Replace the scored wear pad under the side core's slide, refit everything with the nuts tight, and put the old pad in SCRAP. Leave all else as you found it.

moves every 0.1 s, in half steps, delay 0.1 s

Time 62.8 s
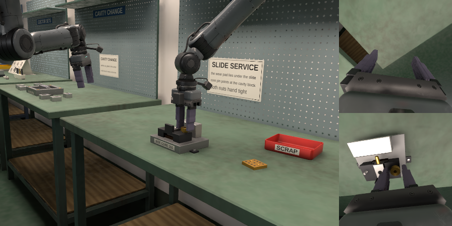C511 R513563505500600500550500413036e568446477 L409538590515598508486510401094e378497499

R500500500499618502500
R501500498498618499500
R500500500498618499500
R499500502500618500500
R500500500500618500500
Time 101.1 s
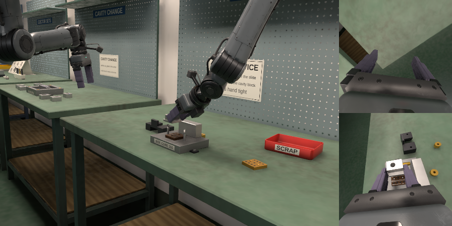C511 R501555518450562561577500564044e569445468 L409538590515598508486510401094e378497499

R414504577
R414512577e472556550
R415520575
R419530573
R424542567
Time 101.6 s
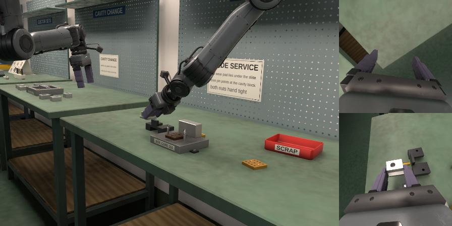C511 R478560539450562561577500564044e560461481 L409538590515598508486510401094e378497499

R435550560502500501500
R453552542
R473550524
R491538508
R499526502
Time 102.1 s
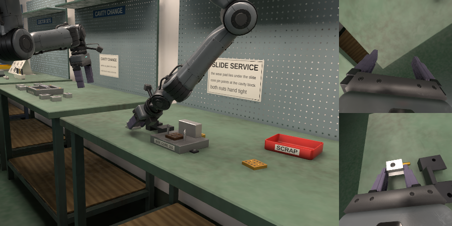C511 R466574549449561561577500564044e547474488 L409538590515599508486510401094e378497499

R503516500
R500512500500500500510
R500508500
hold
hold
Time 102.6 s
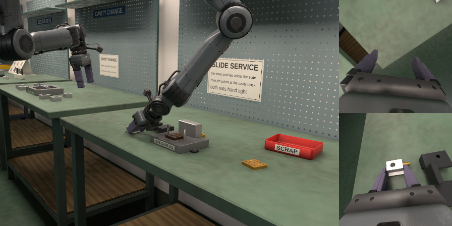C511 R466577549449561561577500564053e545476489 L409538590515598508486510401094e378497499

hold
hold
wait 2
R500486500
R500474500
R502468501
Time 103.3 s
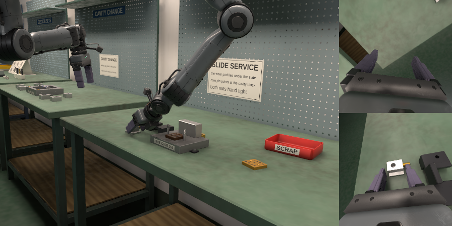C511 R466574549450561561577500564054e547474488 L409538590515598508486510401094e378497499

R503466497500500500512
R518464484
R538460466
R557458449
R570460436e552440462
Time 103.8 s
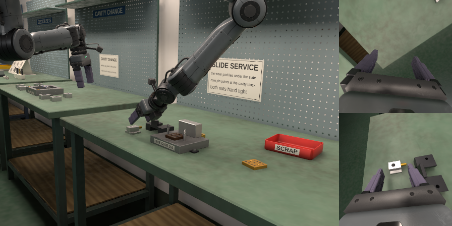C511 R474564543450562561577500564066e557465483 L409538590516598508486510401094e378497499

R576464430
R579468433
R578474430500498500500
R577480431
R568490439
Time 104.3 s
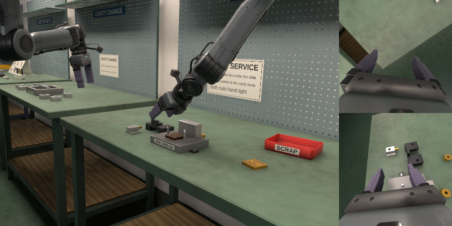C511 R496555524449562560577500564066e568447471 L409538590516598508486510401094e378497499

R556504450
R535522470
R516536484
R503538497
R500530500
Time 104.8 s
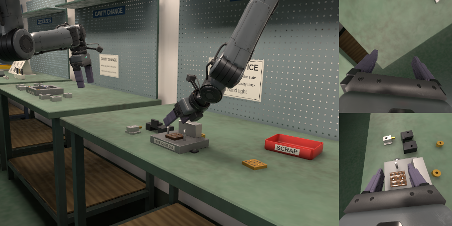C511 R504561516449561560576500564066e567448468 L409538590515598508486510401094e378497499

R500516500
hold
hold
hold
R500510500
R502520501501500498500
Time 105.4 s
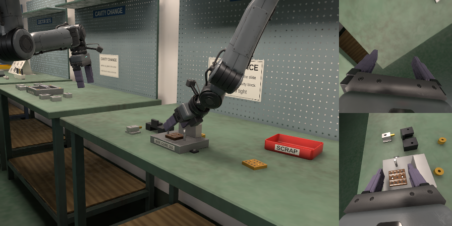C511 R504564516449561560577500564066e566451469 L409538590515598508486510401094e378497499

R500522500
R500522500
R500520500
R500514500
R500508500
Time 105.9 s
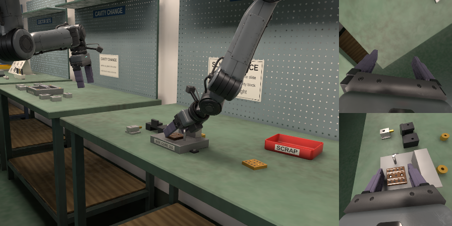C511 R504569516450561561576499564066e564455470 L409538590515598508486510401094e378497499

hold
hold
R500500500500502500460
R500500500500502500460
R500500500500500500460
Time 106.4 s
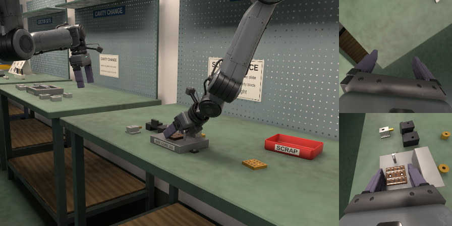C511 R504570516450561561577499564066e563456470 L409538590515598508486510401094e378497499

hold
R500500500500500500460
R500500500500500500490
R500500500498500499490
R500500500500500500490
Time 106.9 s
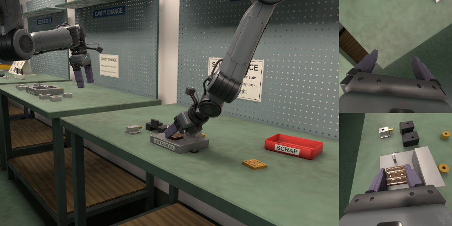C511 R504570516450561561577499564054e563456470 L409538590515598508486510401094e378497499

hold
hold
hold
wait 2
R500490500
R500478500
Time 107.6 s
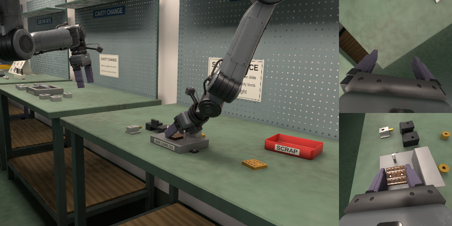C511 R504569516450561561577499564054e564455469 L409538590515598508486510401094e378497499

R502464501
R502454501
R501448498
R507448498497502500500
R530454498494510498500
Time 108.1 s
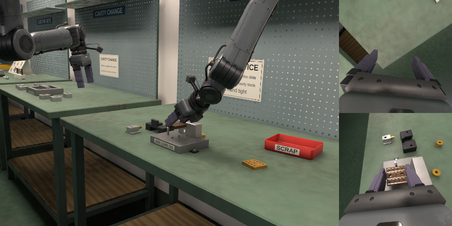C511 R505557516451562561577500563054e569445467 L409538590515598508486510401094e378497499

R558462499490520497500
R586474496485530496500
R606482494484538494500
R616488494487544494500
R619492494488546495500
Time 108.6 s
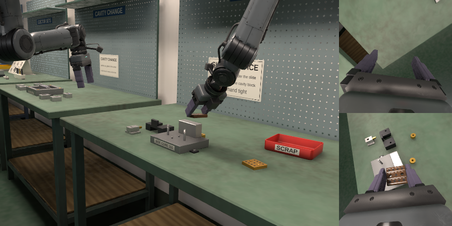C511 R529551515473572564593502537054e572430461 L409538590516598508486510401094e378497499

R619494494489546494500
R619498494492546494500
R619500494498546493500
R619502494501548493500
R620504492502548494500
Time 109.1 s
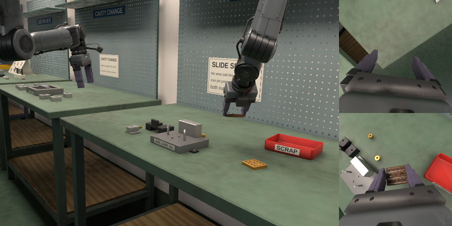C511 R562550513506576565600498493054e573424459 L409538590515598508486510401094e378497499

R618508491507546495500
R617510493511546493500
R616514494514544493500
R612520493515542494500e493546518
R604526493515540494500
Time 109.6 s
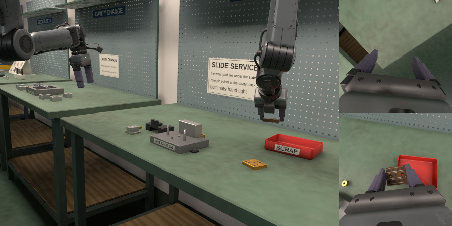C511 R594554510536568563588497452054e572432461 L409538590515598508486510401094e378497499

R585530497515532494500
R562536494512522495500
R537534496508514496500
R516528500
R504516501
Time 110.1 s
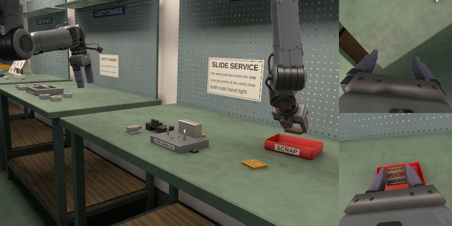C511 R609562510551561561577500436054e568445465 L409538590515598508486510401094e378497499

hold
hold
hold
R500516497500502500500
R498534496500504500500
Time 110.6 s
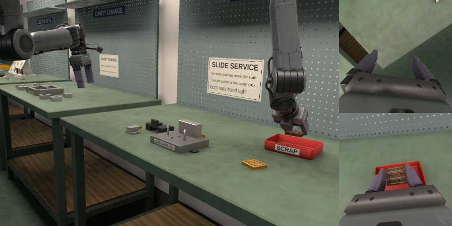C511 R609564510551561561577500436054e567447465 L409538590515598508486510401094e378497499

R497542497500504500500
R498542499
R501532498
R500522500
R502516501
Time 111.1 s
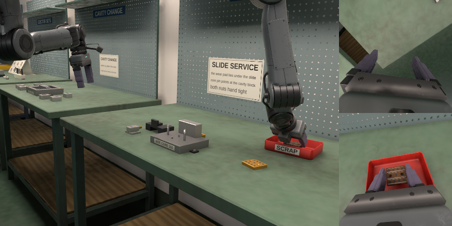C511 R609574509552561560576500435054e562457467 L409538590515598508486510401094e378497499

R500514500500500500510
R501508498500500500507
hold
R500500500
hold
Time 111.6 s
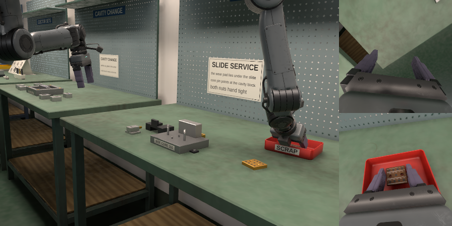C511 R609576509552561560576500435061e560460467 L409538590515598508486510401094e378497499

hold
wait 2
R500488500
R500474500
R501468498
R498468499
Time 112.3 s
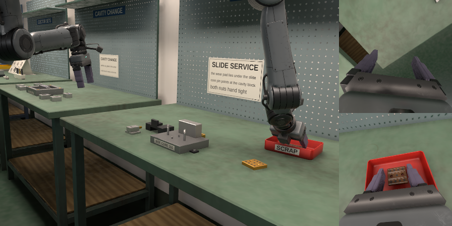C511 R609572509552561560576500435061e563455466 L409538590515598508486510401094e378497499

R491468495499502502500
R481468485499506502504
R461472463499510502500
R439480442497514503500
R427488432497518503500e505488488
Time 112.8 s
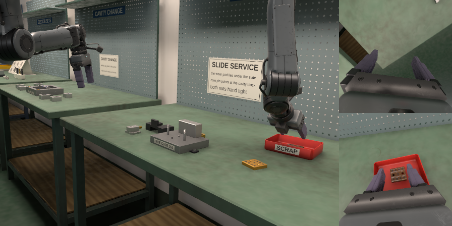C511 R602564503555562556572500430061e568445462 L410538590516598508486510401094e378497499

R421494430499520502500
R419498428500522500500
R417502424499522502500
R418510427502520501500
R422514431500520500500
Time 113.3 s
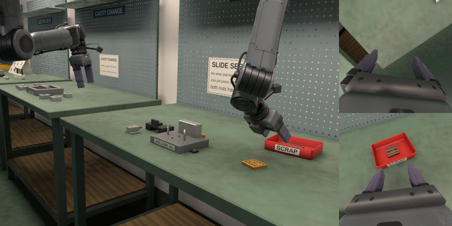C511 R581563484563564544557500418065e565451459 L409538590515598508486510401094e378497499

R431522439500518500500
R448526452501514498500
R469526472501508498500
R485522487
R495512496
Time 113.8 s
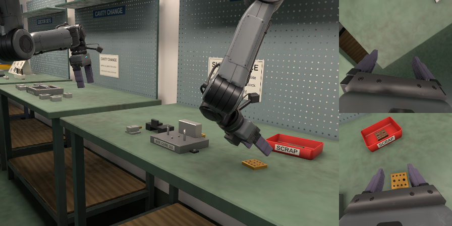C511 R566569471568564536546500411065e556462455 L409538590515598508486510401094e378497499

R498504499
hold
hold
R500512497500502500500
R498522496e489514507
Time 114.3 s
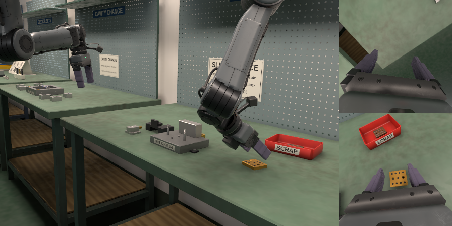C511 R566571470568564535546500411065e556463455 L409538590515598508486510401094e378497499

R498524496
R500524500
R501522498
R498516499
R498508499
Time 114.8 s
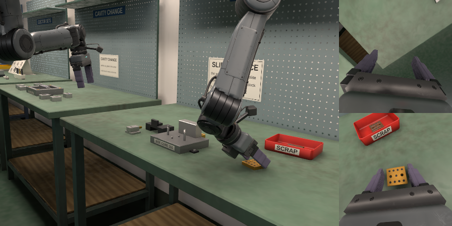C511 R566577470569564535545501411065e553467456 L409538590515598508486510401094e378497499

hold
hold
R500500500498500499460
R500500500498500499460
R502500501500500500460
R502500501
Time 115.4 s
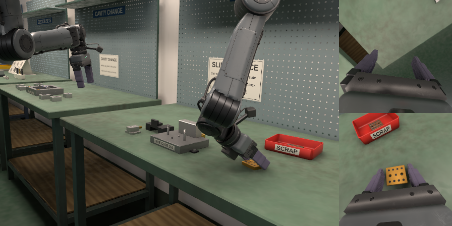C511 R566577470569564535545500411064e552467456 L409538590515598508486510401094e378497499

R500500500500500500460
R500500500500500500490
R500500500500500500490
R500500500500500500490
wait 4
R500484500
R495468503499498502500
R482452516492486506500
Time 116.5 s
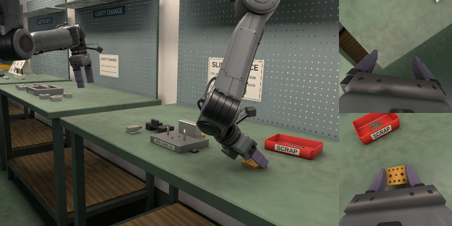C511 R566575470569564535545500411054e554465456 L409538590515598508486510401094e378497499

R462442531483470512500
R439444549476450517500
R418452565472434521500
R406458573477422522500
R399464575485416521500
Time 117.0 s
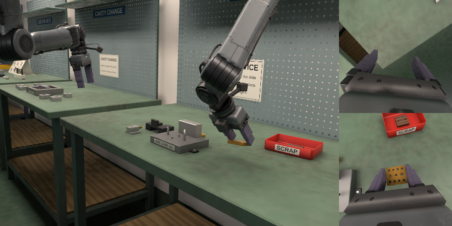C511 R550561482542580544578493438054e567444460 L409538590515598508486510401094e378497499

R395472574492412519500
R394476576502408517500
R394480579513408516500
R397484576521412515500
R404492569530420511500
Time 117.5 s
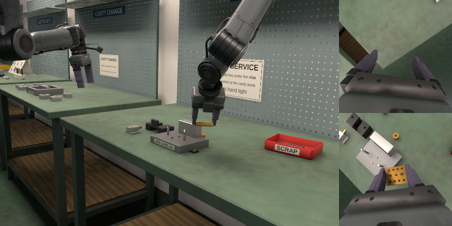C511 R522555503486581556598505517054e571434462 L409538590515598508486510401094e378497499

R415500562534430509500e495534535
R434512546529448508500
R454524534523466506500
R475542515513482503500
R491552505
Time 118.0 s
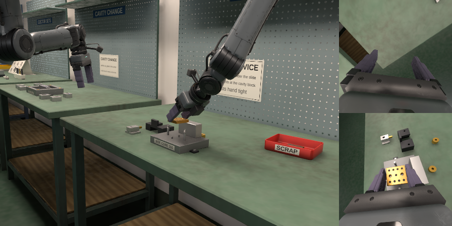C511 R504558516451564559577501563054e568446470 L409538590515598508486510401094e378497499

R500544500
R503532500
R503516500
hold
hold
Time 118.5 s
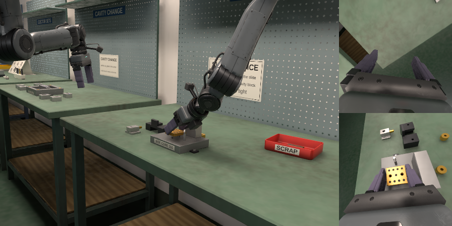C511 R504567516451564559577500564054e565452472 L409538590515598508486510401094e378497499

hold
R502502501
R503506500501498498500
R503510500
R500510500
R500510500
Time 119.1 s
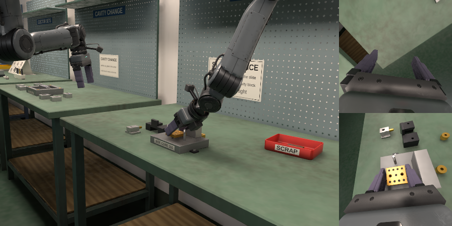C511 R504569516451564559576499565054e565454472 L409538590515598508486510401094e378497499

R500510500
R502510501
hold
hold
R500500500500500500500
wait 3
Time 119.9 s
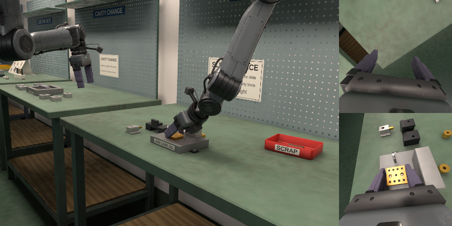C511 R504570516450564559576500565054e564455473 L409538590515598508486510401094e378497499

hold
hold
hold
hold
R500500500500500500510
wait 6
R500492500
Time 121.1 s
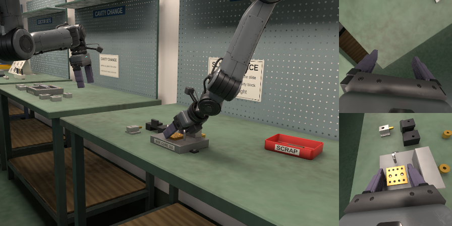C511 R504570516450564559576500565064e564455473 L409538590515598508486510401094e378497499

R502480501500502500492
R503466500
R500454500
R492454506
R482464516
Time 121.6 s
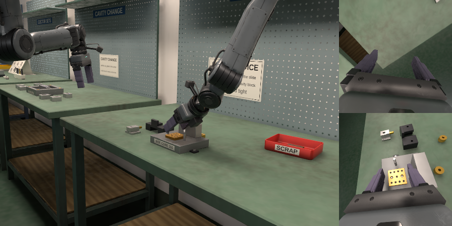C511 R504562516451564559577500564058e568447470 L409538590515598508486510401094e378497499

R458478538
R435490558502500501500
R418500572
R414508577502498501500
R414512577e466556555
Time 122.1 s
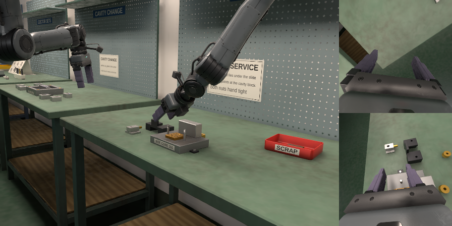C511 R488558530450563560577500564056e564455478 L409538590515598508486510401094e378497499

R416520574502500501500e457558558
R425526566
R437530555
R458530538
R478528521
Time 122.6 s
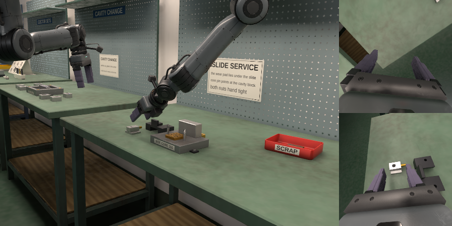C511 R468565548449562560576500564056e552468490 L409538590515598508486510401094e378497499

R492518506
R499506502
hold
hold
R500514500
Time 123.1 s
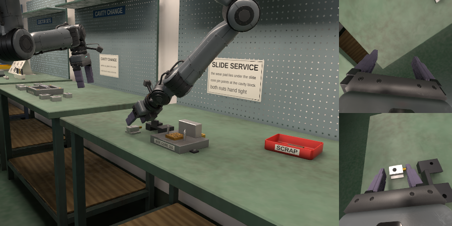C511 R466568550450562560577500564056e551470491 L409538590515598508486510401094e378497499

R500526500
R497530500
R498528499
R501526498
R500520500
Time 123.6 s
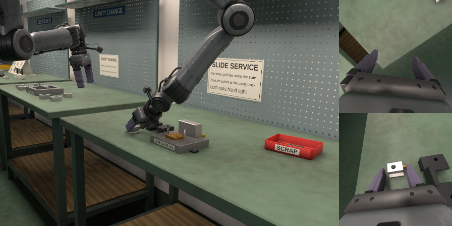C511 R466576550450562560577500564056e546474491 L409538590515598508486510401094e378497499

R500510500
hold
hold
R500500500500500500460
R500500500500500500460
R500500500500500500460
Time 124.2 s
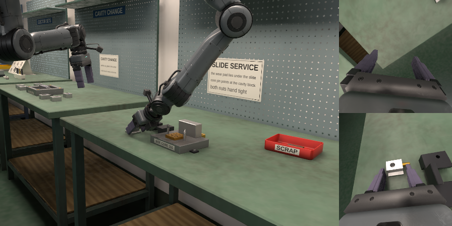C511 R466577550450562560577500564056e546475492 L409538590515598508486510401094e378497499

hold
R500500500500500500460
R500500500500500500490
R500500500500500500490
R500500500500500500490
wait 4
R500488500
R501472498
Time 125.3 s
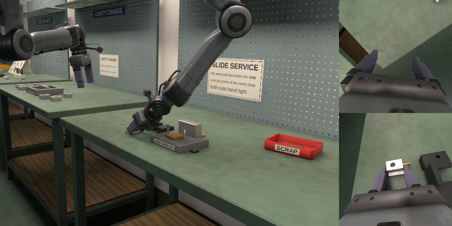C511 R466577550450562560576500564044e546474491 L409538590515598508486510401094e378497499

R513450490
R530438476502500501500
R552440455
R565448442
R572458435
